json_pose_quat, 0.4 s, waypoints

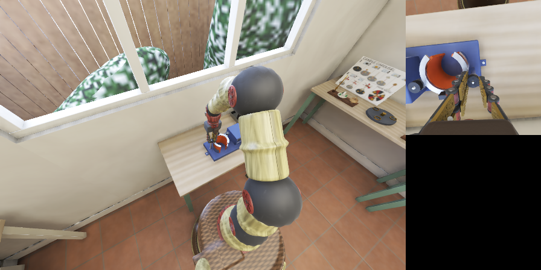R 524 -95 144, 1 0 -100, -5 100 0, 23. Camera 46 162 920, 55 -23 -80, -38 -93 0
{"arm": {"position": [0.524, -0.095, 0.144], "rotation": [0.005, -0.025, 1.000, -0.001], "gripper": 0.023}}

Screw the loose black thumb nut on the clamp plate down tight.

{"arm": {"position": [0.524, -0.095, 0.146], "rotation": [0.004, -0.013, 1.000, -0.002], "gripper": 0.038}}
